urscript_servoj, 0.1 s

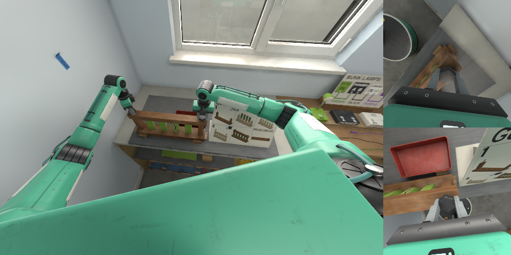R joints 54 37 -68 100 62 -93 75, 566 -182 1015, 0 0 -100, -33 -94 0, 35. L joints 50 19 -39 67 41 -100 -53, 716 226 1015, 0 -1 -100, 98 21 0, 35. Torso joints 847. Base. Camera 126 -17 1624, 53 -12 -84, -22 -97 0
servoj([0.9365, 0.6539, -1.1864, 1.7414, 1.0770, -1.6177, 1.3169]) # right
rq_move(173) # right
servoj([0.8678, 0.3357, -0.6727, 1.1690, 0.7148, -1.7502, -0.9225]) # left
rq_move(173) # left
set_torso([0.847])
set_base([0.000, 0.000, 0.0000])

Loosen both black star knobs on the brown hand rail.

servoj([0.9750, 0.6672, -1.2400, 1.7416, 1.1058, -1.5854, 0.8709]) # right
rq_move(255) # right
servoj([0.8460, 0.2961, -0.5888, 1.1631, 0.6356, -1.7920, -0.5049]) # left
rq_move(255) # left
set_base([0.000, 0.000, 0.0001])
